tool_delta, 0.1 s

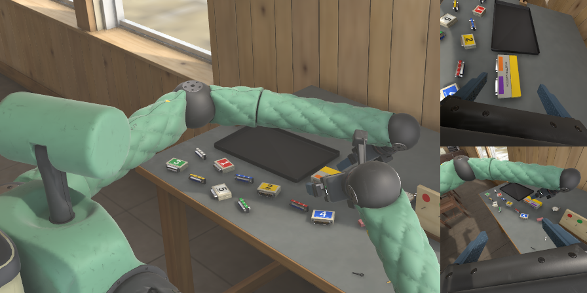R 184 778 1242, -16 47 87, 97 -7 22, 110. L 292 967 1645, -37 69 63, 84 -4 54, 102. Camera 1080, -3 48 88, 100 7 0

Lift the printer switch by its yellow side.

R500500500500500500500 L482503514515497489500
